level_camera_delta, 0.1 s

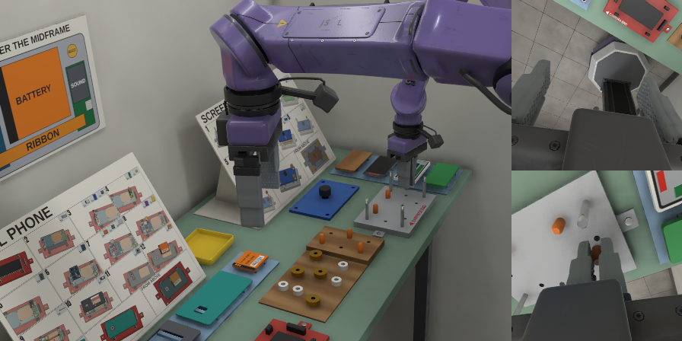R 309 750 1464, 0 100 0, 72 0 70, 11. L -23 408 778, 0 100 0, 21 0 98, 94. Base. Camera 803, -3 43 90, 100 7 0

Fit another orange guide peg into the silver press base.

R500502501500500500489 L500500499
